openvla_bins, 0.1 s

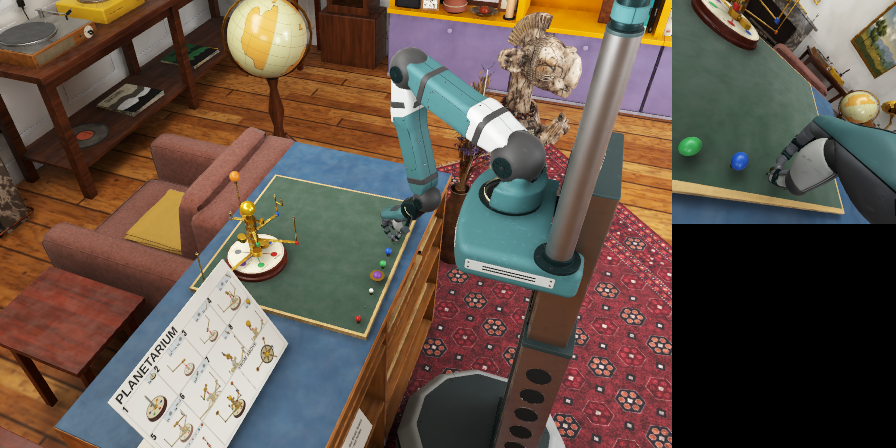R 173 36 1757, 9 72 69, -71 -44 55, 2, tips 15 35 124, 16 59 125, 7 44 68. Base. Camera 1241, -4 -75 -66

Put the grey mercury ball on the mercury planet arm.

122 123 124 128 125 126 0 128 128 128 128 128 128 128 128 128 128 128 128
